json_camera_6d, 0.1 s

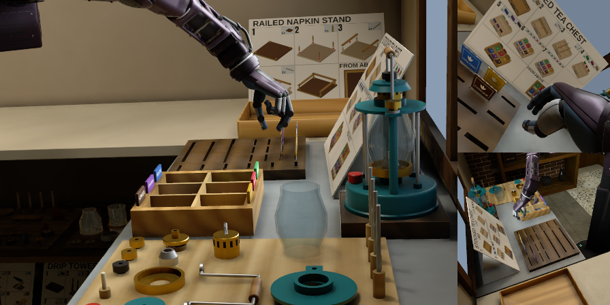R 88 -57 1554, 2 97 23, 99 1 -11, 18, tips 13 24 104, 20 55 106, 5 54 106, -8 34 55, -18 32 50. Base. Camera 1263, -6 -97 -24
{"arm": {"position": [0.088, -0.057, 1.554], "rotation": [0.111, -0.234, 0.966, 0.994, 0.007, -0.113], "gripper": 0.018, "thumb": [0.013, 0.024, 0.104], "index": [0.020, 0.055, 0.106], "middle": [0.005, 0.054, 0.106], "ring": [-0.008, 0.034, 0.055], "little": [-0.018, 0.032, 0.050]}, "base": [0.000, 0.000, 0.000]}

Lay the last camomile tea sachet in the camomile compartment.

{"arm": {"position": [0.116, -0.070, 1.601], "rotation": [0.102, -0.237, 0.966, 0.994, -0.006, -0.106], "gripper": 0.018, "thumb": [0.013, 0.024, 0.104], "index": [0.020, 0.055, 0.106], "middle": [0.005, 0.054, 0.106], "ring": [-0.008, 0.034, 0.055], "little": [-0.018, 0.032, 0.049]}, "base": [0.000, 0.000, 0.000]}
